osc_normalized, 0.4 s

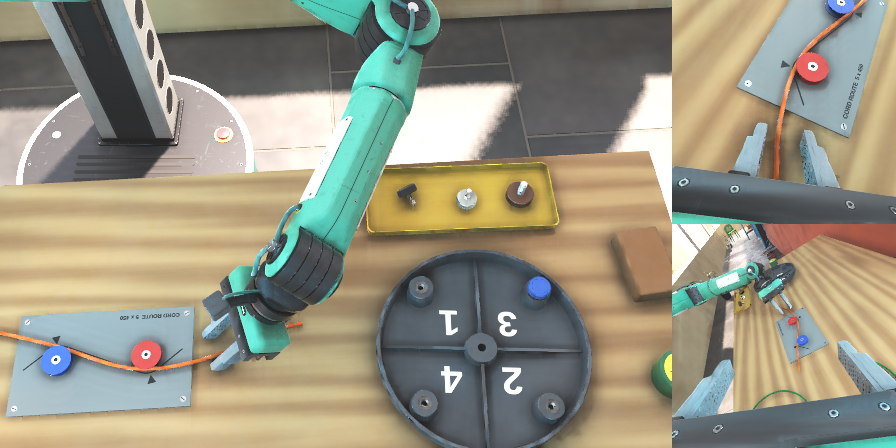R 666 -151 276, 1 92 -39, 96 -12 -27, 110. L 650 342 16, 21 -60 -77, -94 -33 0, 36. Camera 966 515 942, -48 -1 -88, -1 100 -1

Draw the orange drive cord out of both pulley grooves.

[0.000, 0.001, 0.000, 0.000, 0.000, 0.000, -1.00, 0.001, 0.004, -0.001, 0.000, 0.000, 0.000, 1.00]
